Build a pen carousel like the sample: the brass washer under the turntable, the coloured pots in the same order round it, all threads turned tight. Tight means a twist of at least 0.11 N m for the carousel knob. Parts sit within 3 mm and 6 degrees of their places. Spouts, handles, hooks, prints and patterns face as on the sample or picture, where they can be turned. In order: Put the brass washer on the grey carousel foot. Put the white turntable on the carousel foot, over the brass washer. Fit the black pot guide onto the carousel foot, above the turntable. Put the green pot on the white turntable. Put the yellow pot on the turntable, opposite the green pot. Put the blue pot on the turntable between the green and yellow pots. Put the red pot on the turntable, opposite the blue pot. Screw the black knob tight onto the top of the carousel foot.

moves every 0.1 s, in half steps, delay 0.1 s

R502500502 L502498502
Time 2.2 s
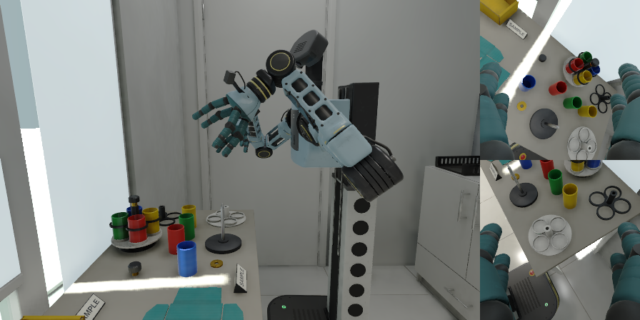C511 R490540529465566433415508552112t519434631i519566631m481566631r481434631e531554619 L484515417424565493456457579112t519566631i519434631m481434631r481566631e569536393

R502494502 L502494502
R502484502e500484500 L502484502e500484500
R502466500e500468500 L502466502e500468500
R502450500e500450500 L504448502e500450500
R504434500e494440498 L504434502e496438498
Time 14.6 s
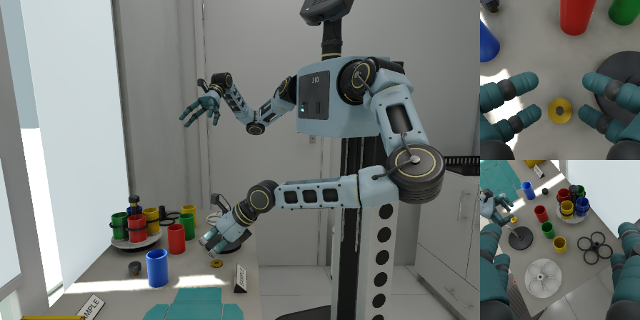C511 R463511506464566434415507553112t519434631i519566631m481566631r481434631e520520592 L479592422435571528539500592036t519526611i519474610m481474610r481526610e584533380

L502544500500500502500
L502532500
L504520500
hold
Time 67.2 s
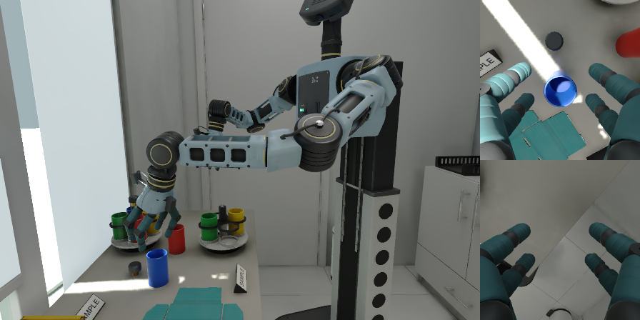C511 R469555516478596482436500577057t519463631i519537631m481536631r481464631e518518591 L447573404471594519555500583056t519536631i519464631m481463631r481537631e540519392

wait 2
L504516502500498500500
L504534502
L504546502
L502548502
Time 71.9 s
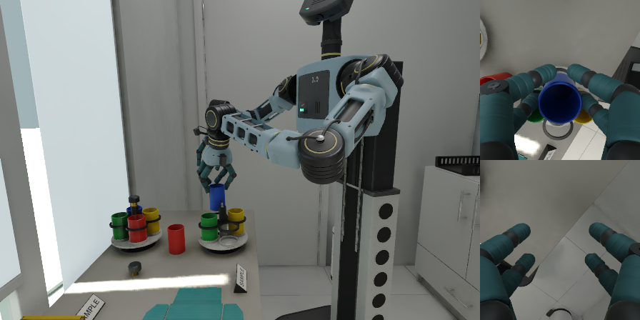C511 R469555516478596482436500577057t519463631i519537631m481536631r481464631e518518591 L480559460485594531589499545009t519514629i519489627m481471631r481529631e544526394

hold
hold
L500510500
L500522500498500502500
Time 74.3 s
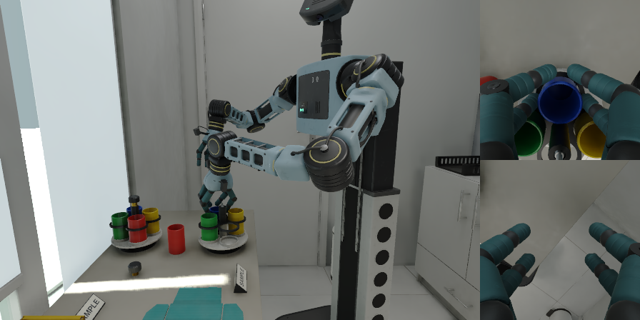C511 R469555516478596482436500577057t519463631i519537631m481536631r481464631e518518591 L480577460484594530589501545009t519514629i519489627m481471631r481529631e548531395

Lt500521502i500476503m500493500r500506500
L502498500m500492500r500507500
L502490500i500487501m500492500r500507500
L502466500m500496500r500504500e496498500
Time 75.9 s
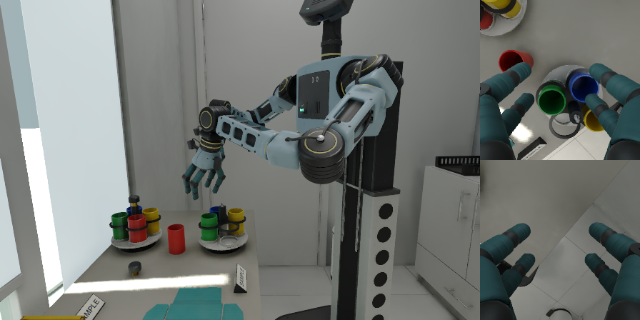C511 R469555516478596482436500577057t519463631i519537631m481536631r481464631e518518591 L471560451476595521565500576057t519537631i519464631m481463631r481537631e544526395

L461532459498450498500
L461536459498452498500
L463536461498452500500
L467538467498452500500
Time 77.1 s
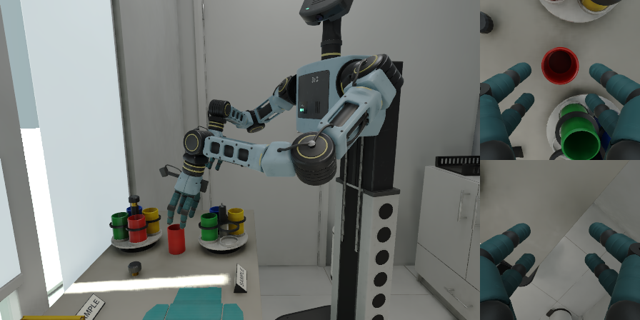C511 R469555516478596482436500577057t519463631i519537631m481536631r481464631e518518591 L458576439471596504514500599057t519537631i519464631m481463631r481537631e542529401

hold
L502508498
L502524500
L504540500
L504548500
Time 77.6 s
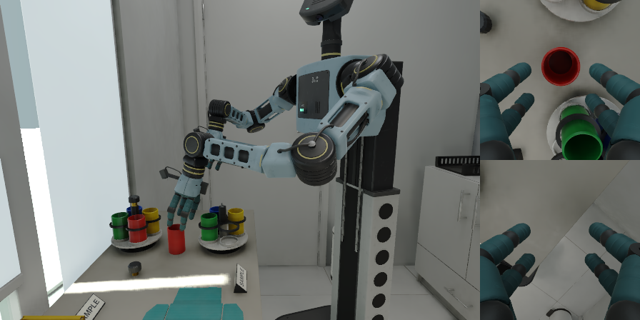C511 R469555516478596482436500577057t519463631i519537631m481536631r481464631e518518591 L458578439471596504514500599057t519537631i519464631m481463631r481537631e542529401

L504546500e506516514
L502536500
L502524500502498500500
hold
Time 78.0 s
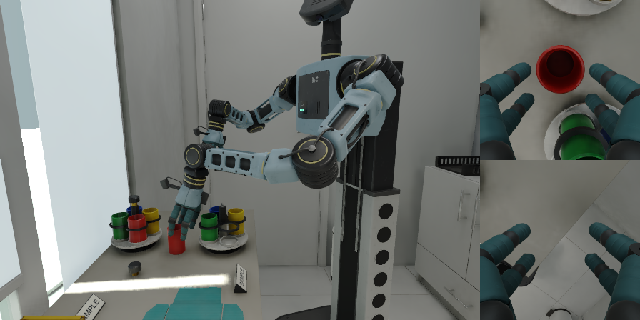C511 R469555516478596482436500577057t519463631i519537631m481536631r481464631e518518591 L458585439471596504514500599057t519537631i519464631m481463631r481537631e543531402

hold
hold
hold
L502500498t500494500i500506500m500506500r500494500
Lt500488500i500512500m500512500r500488500
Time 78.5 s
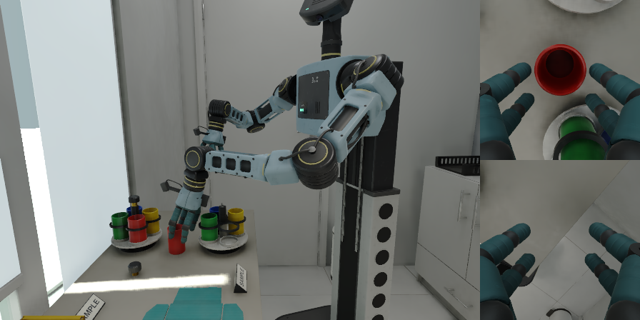C511 R469555516478596482436500577057t519463631i519537631m481536631r481464631e518518591 L458586439471596504514499599057t519536631i519464631m481463631r481537631e543532403

L502502500t500488500i500512500m500512500r500488500
L502502500t500489500i500512500m500512500r500488500
L502504500t500498499i500505499m500502499r500499499
Lt500496498i500511497m500504498r500496498
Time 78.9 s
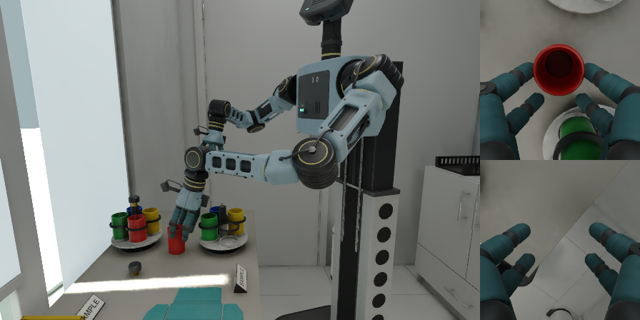C511 R469555516478596482436500577057t519463631i519537631m481536631r481464631e518518591 L458587439471596504514499599043t519528632i519469632m481476631r481524631e543532403

Lt500493497i500516495m500507497r500493497
L502500498t500492498i500515496
L502494500
L502484500
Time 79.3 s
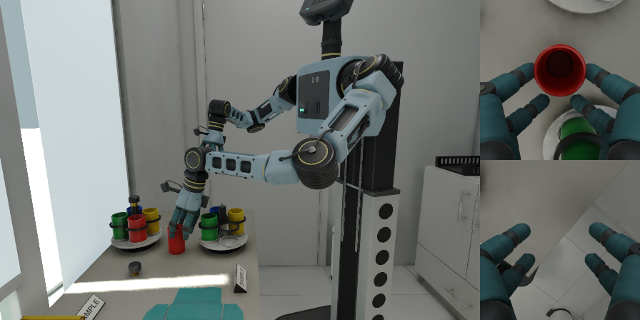C511 R469555516478596482436500577057t519463631i519537631m481536631r481464631e518518591 L458587439471596504514499599042t519529630i519471631m481482629r481518628e543532403

L502458500
L504430498
L508398498
L516380498500502500500
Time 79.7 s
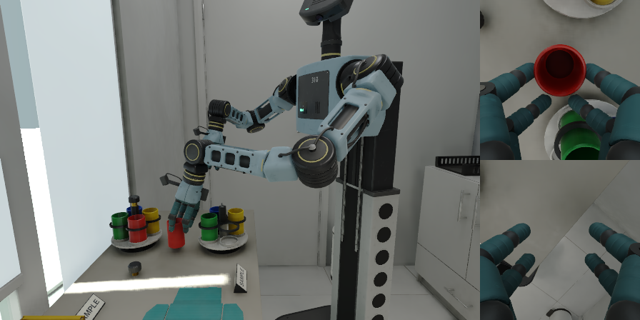C511 R469555516478596482436500577057t519463631i519537631m481536631r481464631e518518591 L458580439471596504514500599042t519529630i519471631m481483628r481517628e543531402

L528380495500510500500e495476474
L540396493500520500500
L552418489500532500500
L558436490498542500500
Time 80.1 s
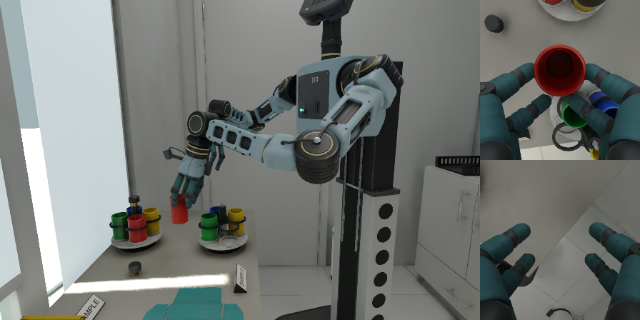C511 R469555516478596482436500577057t519463631i519537631m481536631r481464631e518518591 L462562438471595506520500598042t519529630i519471631m481483628r481517628e542527397

L564448488498546498500
L570458486498548498500
L576462486500550498500
L580466486500550498500
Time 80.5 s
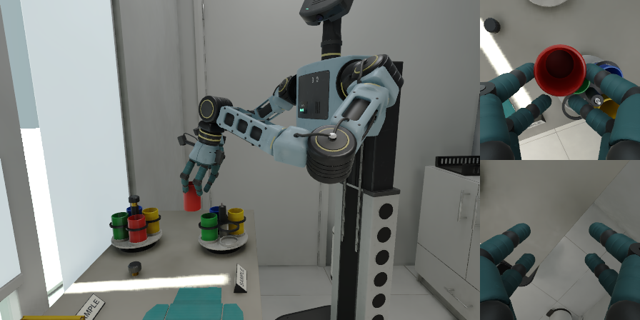C511 R469555516478596482436500577057t519463631i519537631m481536631r481464631e518518591 L472554437473596512543501590042t519529630i519471631m481483628r481517628e547525389

L578468486500550498500
L576472486500550498500
L570482488500550498500e541492467
L562494490500548498500
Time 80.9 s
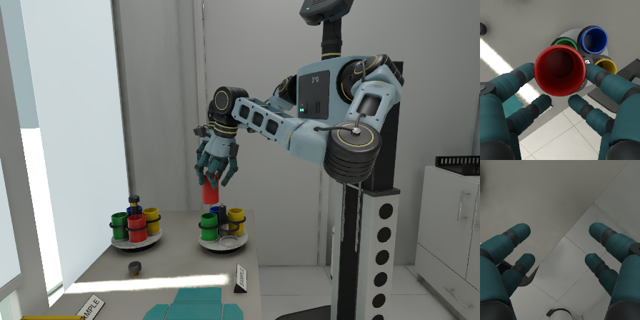C511 R469555516478596482436500577057t519463631i519537631m481536631r481464631e518518591 L485549435477596519566501575042t519529630i519471631m481483628r481517628e554522382

L552514491500538500500
L544534491500524500500
L532550495
L520560497
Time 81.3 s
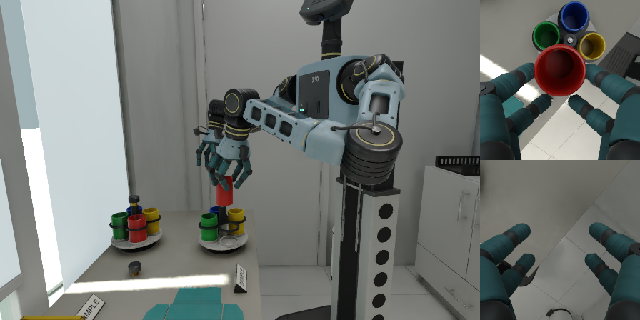C511 R469555516478596482436500577057t519463631i519537631m481536631r481464631e518518591 L493551433481596523579501561042t519529630i519471631m481483628r481517628e561522378

L510560498500502498500
L504554500
L502536500
hold
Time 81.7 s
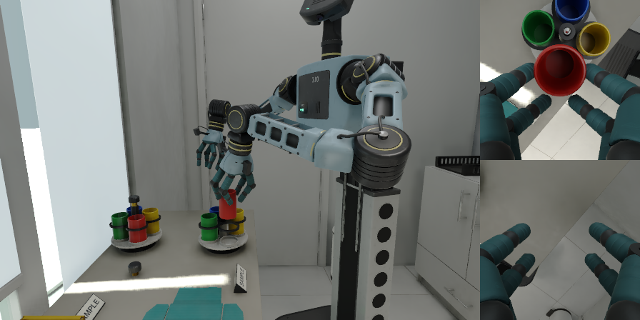C511 R469555516478596482436500577057t519463631i519537631m481536631r481464631e518518591 L494561433483596523580500560042t519529630i519471631m481483628r481517628e565524377

hold
hold
hold
L502512500
L502524502500500498500
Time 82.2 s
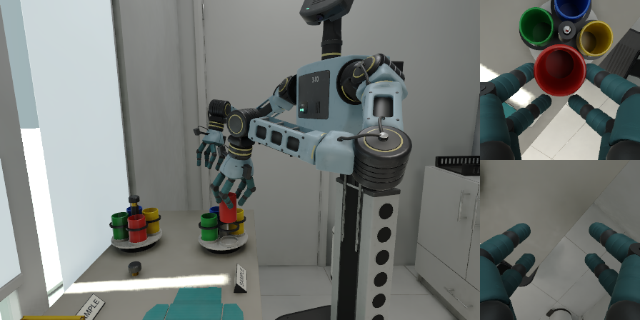C511 R469555516478596482436500577057t519463631i519537631m481536631r481464631e518518591 L494562433483596523580500560042t519529630i519471631m481483628r481517628e565524377

L504532502
L504536502
L504542500
L502550500
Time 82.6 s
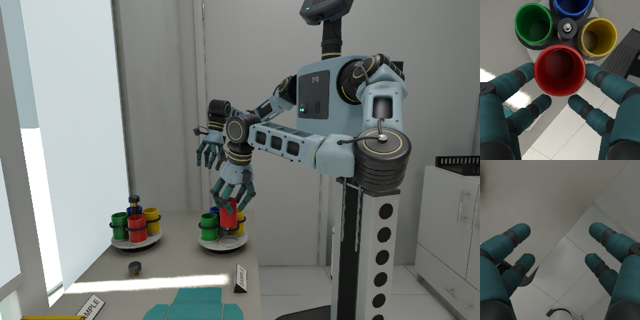C511 R469555516478596482436500577057t519463631i519537631m481536631r481464631e518518591 L494567433484596523580499560042t519529630i519471631m481483628r481517628e566525378

L502552500
L502550500
L502544500
L502534500
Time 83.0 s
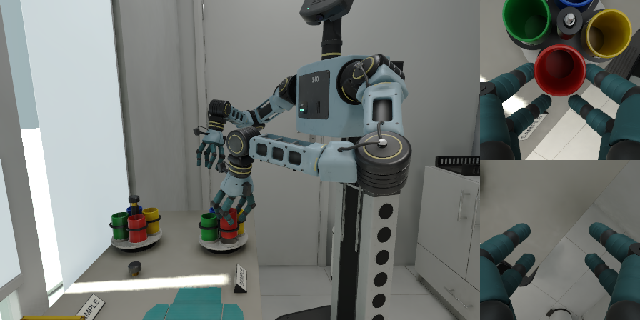C511 R469555516478596482436500577057t519463631i519537631m481536631r481464631e518518591 L494575433484596523580499560042t519529630i519471631m481483628r481517628e567527379

L502520500
L502510500
hold
hold
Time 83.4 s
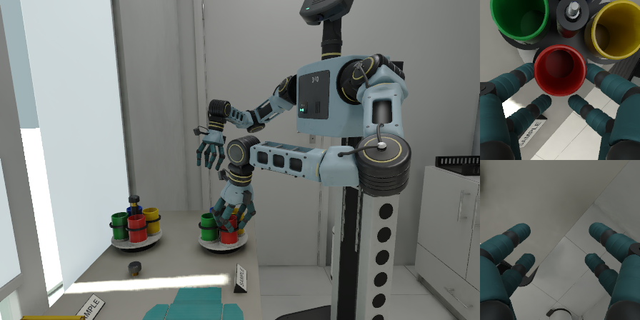C511 R469555516478596482436500577057t519463631i519537631m481536631r481464631e518518591 L494579433484596523580499560042t519529630i519471631m481483628r481517628e568528379

hold
L502500500t500494499i500510498
Lt500498500i500503500
Lt500501500i500499500m500499500r500501500
L502498500t500503500i500497500m500497500r500503500
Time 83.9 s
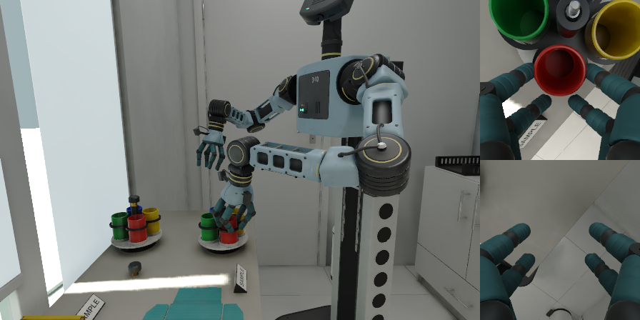C511 R469555516478596482436500577057t519463631i519537631m481536631r481464631e518518591 L494580433484596523580500560044t519530631i519470631m481483628r481517628e568528379

L502496500t500505500i500495500m500494501r500506501
L502490500t500509500i500492500m500485502r500515502
L502466500t500505500i500495500m500485502r500515502e496498498
L502436500t500502500i500498500m500487502r500513502e492492494
L502404500m500492501r500508501
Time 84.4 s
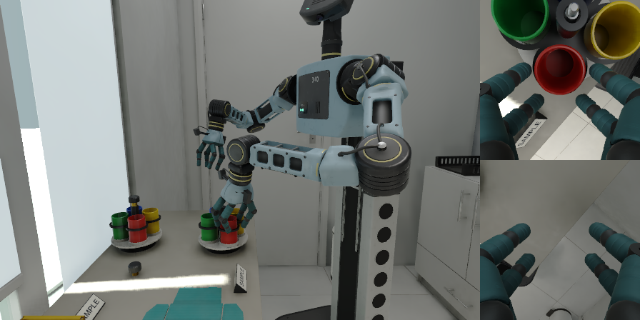C511 R469555516478596482436500577057t519463631i519537631m481536631r481464631e518518591 L494578433484596523580500560058t519537631i519463631m481472630r481528630e568528379

L502386500
L502396500
L502418500
L502448500
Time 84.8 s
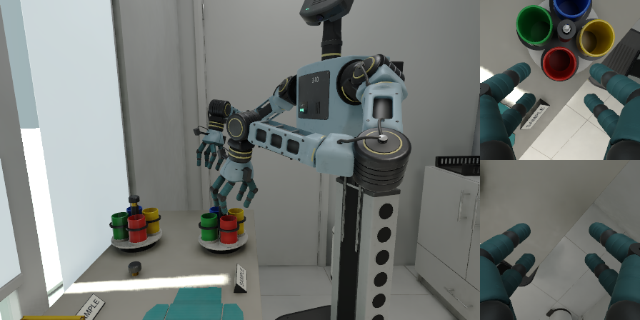C511 R469555516478596482436500577057t519463631i519537631m481536631r481464631e518518591 L494562433483596523580500560058t519537631i519463631m481464631r481536631e565525377

Lm500499500
hold
hold
hold
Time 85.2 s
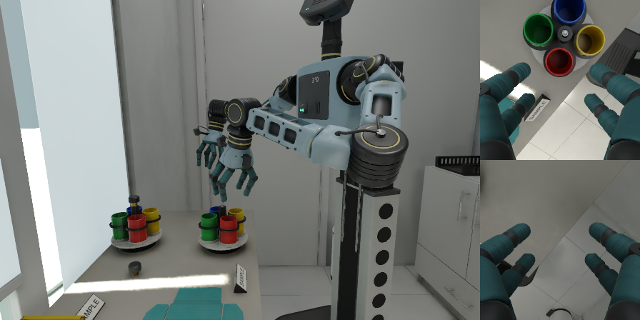C511 R469555516478596482436500577057t519463631i519537631m481536631r481464631e518518591 L494556433483596523580500560058t519537631i519463631m481464631r481536631e563523377

hold
B501505497
B503513491
B506523483
B508532476
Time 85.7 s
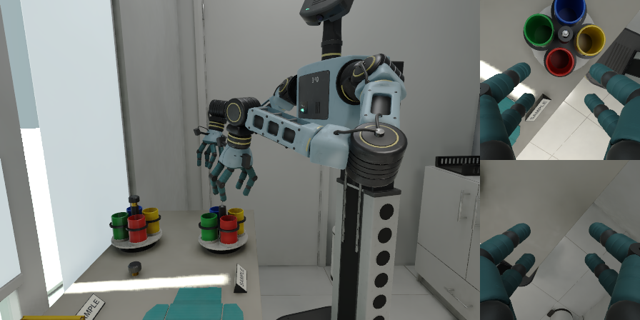C511 R470555516478596482437500578057t519463631i519537631m481536631r481464631e519518590 L494556433484596523581500559058t519537631i519463631m481464631r481536631e562523375

B510541470
B512549465
B514555461
B516560457
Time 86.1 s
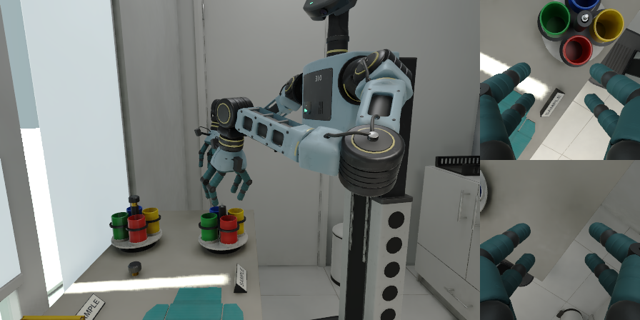C511 R472555508476596484444500583057t519463631i519537631m481536631r481464631e527518578 L489556423486596524585500552058t519537631i519463631m481464631r481536631e553523361

B517564454
B518567451
B519568450
B519568450
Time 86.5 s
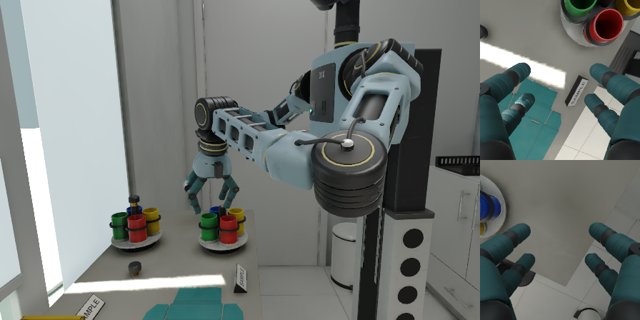C511 R475555496474596487455500589057t519463631i519537631m481536631r481464631e539518558 L481556410489596526592500540058t519537631i519463631m481464631r481536631e535523339

B518566452
B517563454
B516559457
B514554461
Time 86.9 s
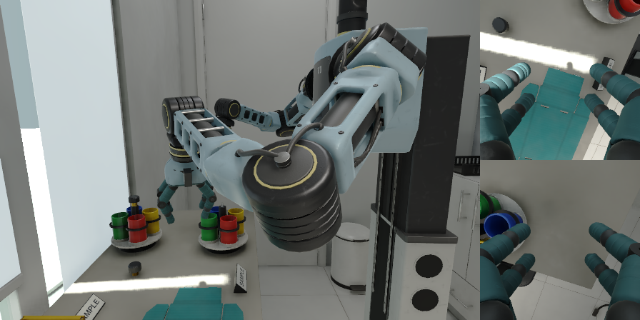C511 R476554482473596491468500595057t519463631i519537631m481536631r481464631e548518535 L469556396493596527596499527058t519537631i519463631m481464631r481536631e513523319

B512547466
B510540471
B507531477
B505522484
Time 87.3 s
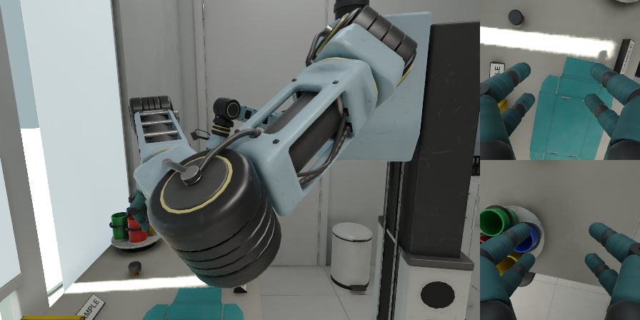C511 R475554472472596494478500598057t519463631i519537631m481536631r481464631e553518518 L460556388496596528599499517058t519537631i519463631m481464631r481536631e495523307

B503512492
hold
hold
hold
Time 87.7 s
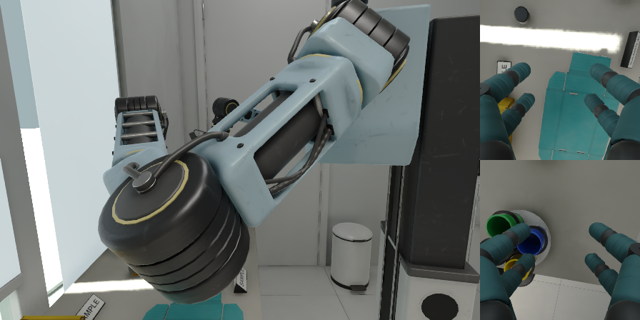C511 R475554470472596495481500598057t519463631i519537631m481536631r481464631e554518513 L457556385497596528599499513058t519537631i519463631m481464631r481536631e490523303

hold
hold
hold
hold
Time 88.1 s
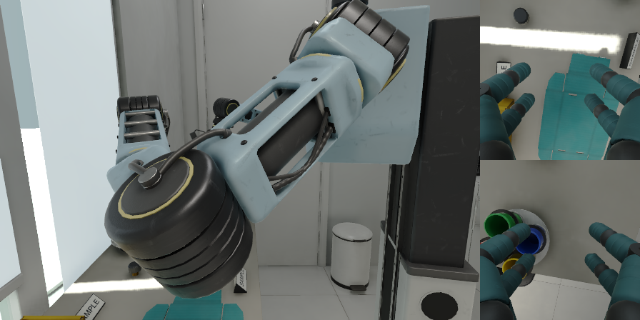C511 R475555470472596495481500598057t519463631i519537631m481536631r481464631e554518513 L457556386497596528599500514058t519537631i519463631m481464631r481536631e490523303

hold
R493498526500504500500 Lt500495500i500505500m500505500r500495500
R485498554500510500500 Lt500488500i500512500m500512500r500488500
R474498587500516500500 Lt500488500i500512500m500512500
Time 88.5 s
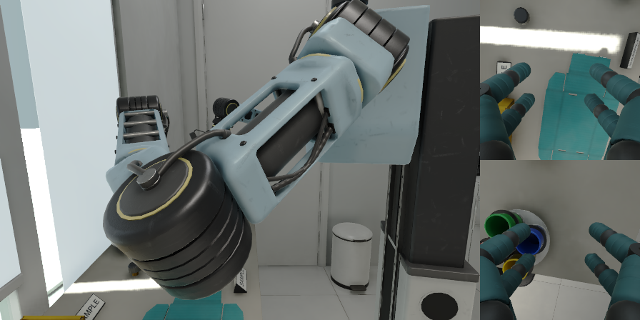C511 R475555471472596495482500598057t519463631i519537631m481536631r481464631e554518513 L457556386497596528599500514056t519536631i519464631m481464631r481535631e490523303

R467498607500518500500 Lt500488500i500512500m500512500r500488500
R463498617500518500500 Lt500498499i500504499m500504499r500496499
R465498617502516502500 Lt500495499i500509498m500509498r500491498
R469498599502516502500 Lt500499500i500502500m500502500r500499500
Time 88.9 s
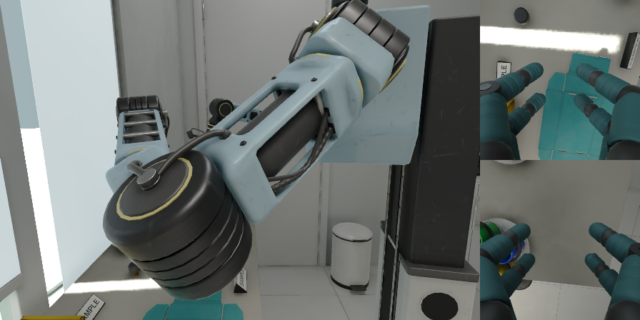C511 R469555486472596497490501600057t519463631i519537631m481536631r481464631e555515515 L457556386497596528599500514030t519523631i519476631m481477631r481523631e490523303

R478498575502514502500 Lt500496500i500507499m500506499r500495499
R489500544 Lt500499501i500500501m500500501r500500501
R495498522502506500500 Lt500499500i500503500m500503500r500497500
R500498506 Lt500501501i500499501m500498501r500502501
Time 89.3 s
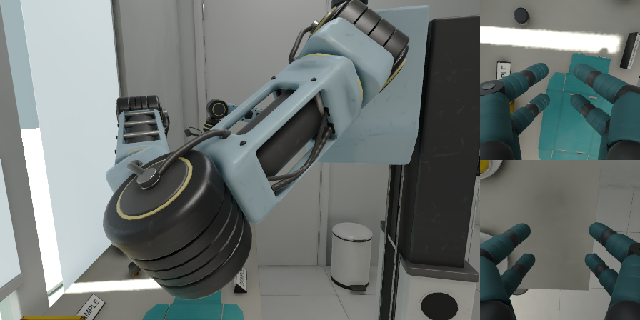C511 R465555500471596499498500600057t519463631i519537631m481536631r481464631e555514515 L457556386497596528599500514023t519520630i519481630m481481630r481519630e490523303

Lt500500501m500499501r500501501
hold
Lt500499500i500499500
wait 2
L500500500500496498500
L496504504500486496500
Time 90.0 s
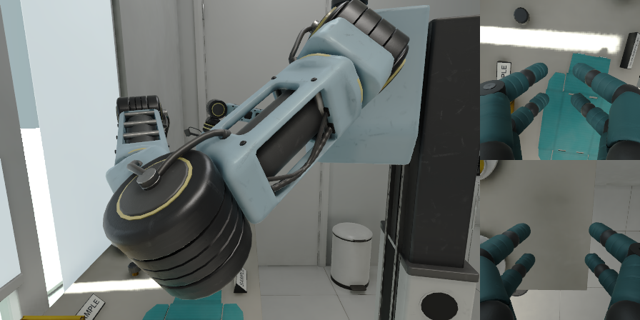C511 R465555501472596500499500600057t519463631i519537631m481536631r481464631e555514515 L457556386497596528599500514024t519520631i519480631m481480631r481520631e490523303

L492510510500472490500e492504516
L486518518500454482500e487504524
L479526525501438476500e483504532
L475534533499420470500e479506541
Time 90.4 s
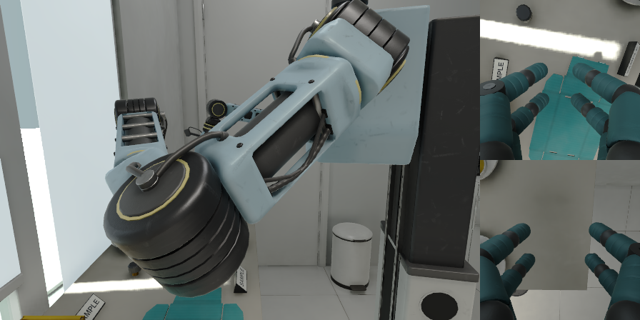C511 R465555501472596500499500600057t519463631i519537631m481536631r481464631e555514515 L456557387498596528596495526024t519520631i519480631m481480631r481520631e489524305

L471540539497404466500e477506549
L469546545493390464500e472504557
L469550549489380462500e472502565
L467554549485370462500e470500571
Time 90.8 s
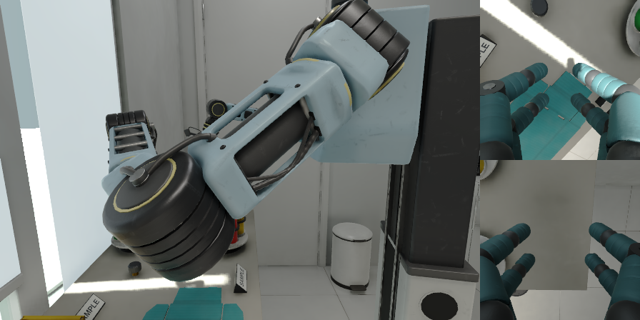C511 R465555501472596500499500600057t519463631i519537631m481536631r481464631e555514515 L451564393503596526570479568024t519520631i519480631m481480631r481520631e486525312

L467554549483364464500e472496575
L467556549479360467500e472492577
L469554545477358471500e474488577
L469550541475360477500e476484577
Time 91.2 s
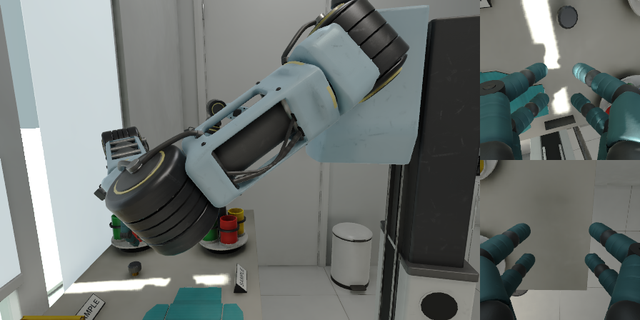C511 R465555501472596500499500600057t519463631i519537631m481536631r481464631e555514515 L446573402507598521501479598024t519520631i519480631m481480631r481520631e481524324

L469544535474364483500e480482576
L467536529474370489500e484478574
L469530523476378495500e488480568
L470524517480390499500e490480560
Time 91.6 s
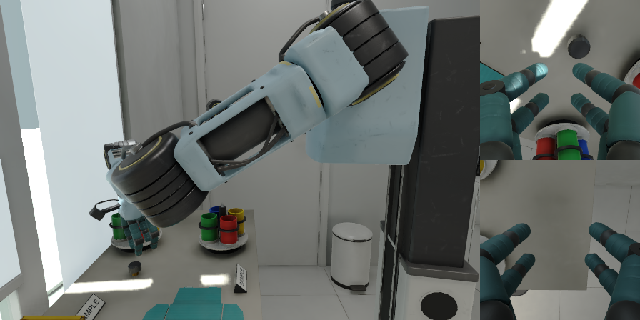C511 R465555501472596500499500600057t519463631i519537631m481536631r481464631e555514515 L440581408506599511431496573024t519520631i519480631m481480631r481520631e477522336

L474518511484404504500e493482550
L476512507486422506500e497484544
L482508504490440506500e497486534
L488504504494458504500
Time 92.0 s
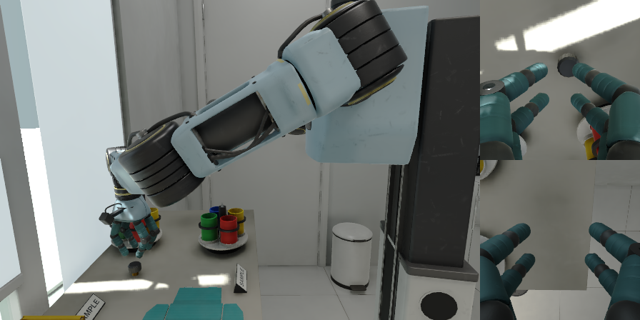C511 R465555501472596500499500600057t519463631i519537631m481536631r481464631e555514515 L435584410502600503403502524024t519520631i519480631m481480631r481520631e476519345

L494502500496476504500
hold
hold
hold
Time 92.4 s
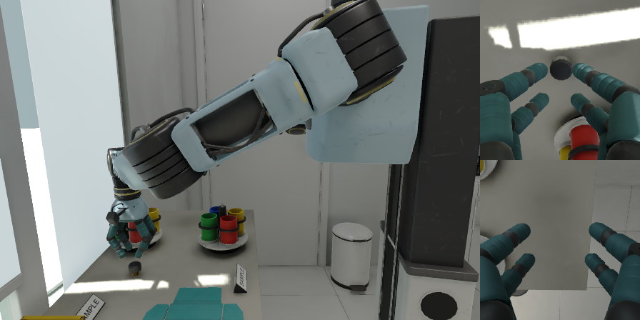C511 R465555501472596500499500600057t519463631i519537631m481536631r481464631e555514515 L433585411500600500400500506024t519520631i519480631m481480631r481520631e476517348

hold
L500524498
L500548496
L500560496
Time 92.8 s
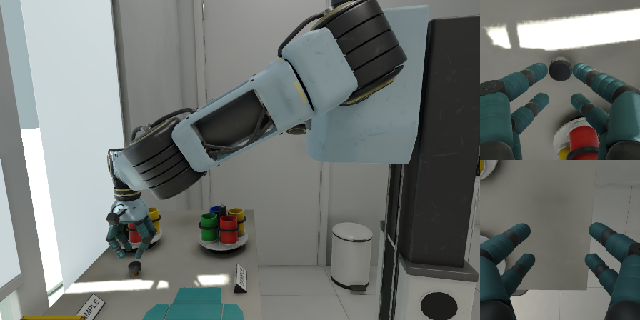C511 R465555501471596500499500600057t519463631i519537631m481536631r481464631e555514515 L433587411500600500400500506024t519520631i519480631m481480631r481520631e476518348

L502552498
L502534498
L502516498
hold
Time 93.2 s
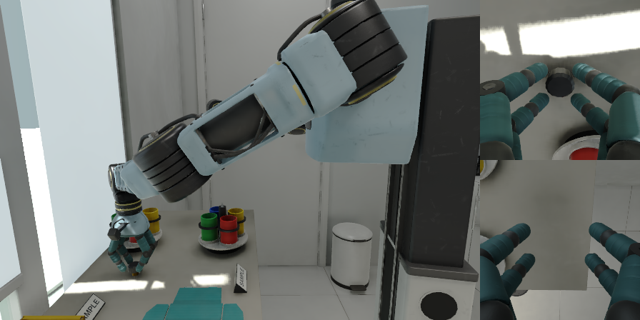C511 R465555501472596500499500600057t519463631i519537631m481536631r481464631e555514515 L433595411500600500400500506024t519520631i519480631m481480631r481520631e478520351

hold
hold
Lt500495500i500505500m500506500r500495500
L502500498
L502502496t500495500i500505500m500506500r500495500
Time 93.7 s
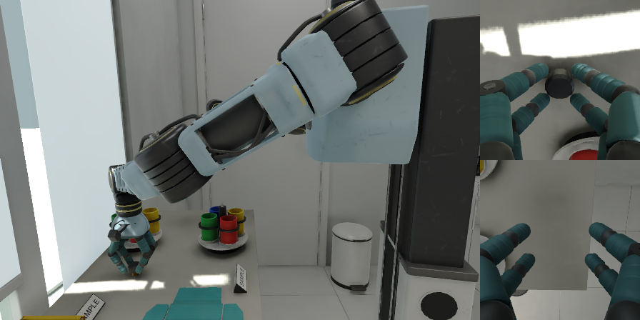C511 R465555501472596500499500600057t519463631i519537631m481536631r481464631e555514515 L433595411500600500400500506020t519518631i519482631m481482631r481518631e478520352

Lt500495500i500505500m500506500r500495500
L502502496t500495500i500505500r500495500
L502502498t500499500i500501500m500502500r500499500
L502500498t500496498i500506497m500507497r500494497
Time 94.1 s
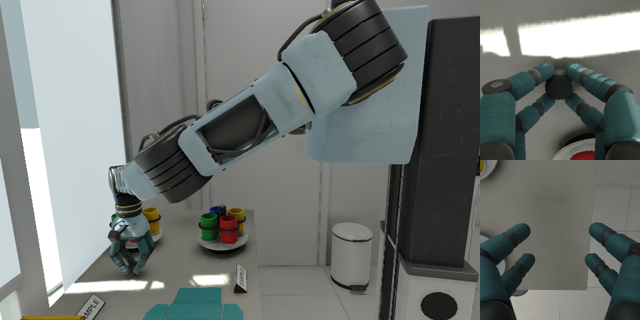C511 R465555501471596500499500600057t519463631i519537631m481536631r481464631e555514515 L433596411500600500400500506010t519513632i519486631m481487632r481514632e478520352

L502498498t500493496i500512494m500513494r500488494
L502492498t500490495i500515493m500516492r500484493
L504482498500498500500r500486494
L512458504500494500500m500513494
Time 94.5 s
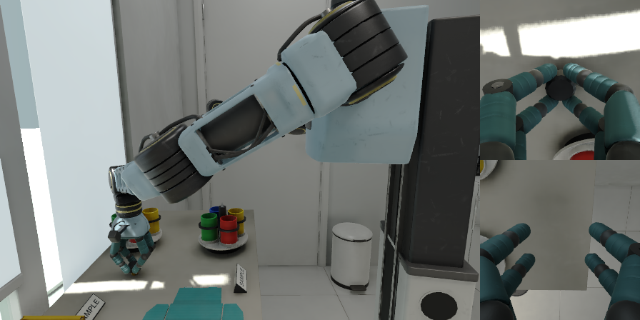C511 R464555501472596500499500600057t519463631i519537631m481536631r481464631e555514515 L433595411500600500400500506005t519510630i519490629m481491630r481510630e478520352

L526434513502488500500
L551418531502478500500t499492497
L575412548500470500500
L596416563500462500500
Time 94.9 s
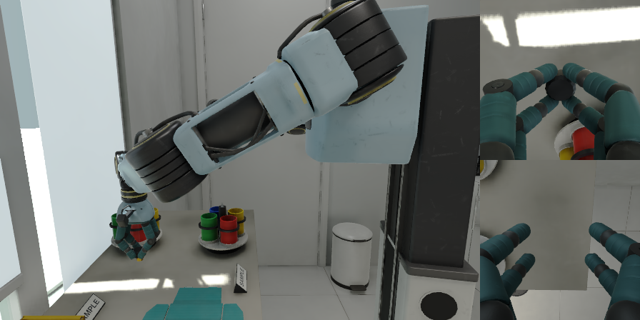C511 R465555501472596500499500600057t519463631i519537631m481536631r481464631e555514515 L438586414499600500400499498004t519510629i519490629m481491630r481510630e477519348

L608420569500456498500
L612424571500454498500
L614426573500452498500
L614426573500452498500
